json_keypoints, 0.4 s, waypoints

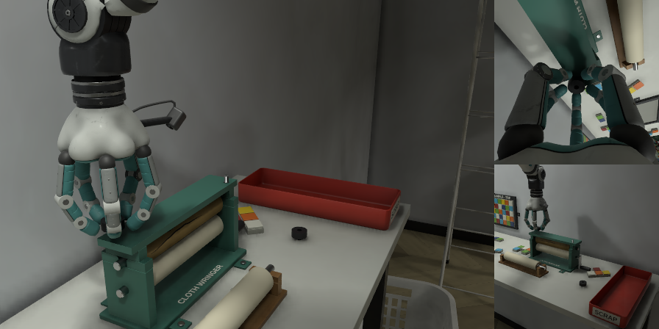R 721 114 155, 0 0 -100, -13 99 0, 35, tips 0 -25 146, 24 -8 147, 15 20 146, -15 21 147, -24 -8 146. Camera 327 531 409, 41 -85 -32, -90 -44 0
{"arm": {"points": [721.0, 114.3, 274.9, 724.4, 87.3, 154.9, 717.0, 141.4, 155.0], "thumb": [0.0, -25.4, 145.8], "index": [24.3, -7.6, 146.8], "middle": [14.9, 20.0, 145.9], "ring": [-15.1, 20.5, 146.6], "little": [-23.9, -7.9, 145.9]}}

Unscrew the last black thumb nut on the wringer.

{"arm": {"points": [721.7, 115.1, 275.4, 703.7, 93.6, 155.5, 739.1, 136.6, 155.4], "thumb": [0.0, -26.2, 146.8], "index": [23.9, -7.3, 146.1], "middle": [15.1, 20.4, 146.1], "ring": [-15.4, 20.8, 146.8], "little": [-24.4, -8.1, 146.1]}}
